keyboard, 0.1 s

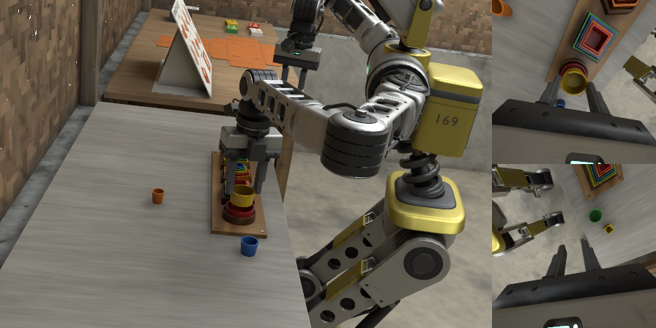R 172 409 1410, 0 100 0, -98 0 22, 30. L 66 502 1029, 0 100 0, 95 0 31, 48. Base. Camera 581, 6 40 91, 99 -14 0

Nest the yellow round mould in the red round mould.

L> f6 s1 x3
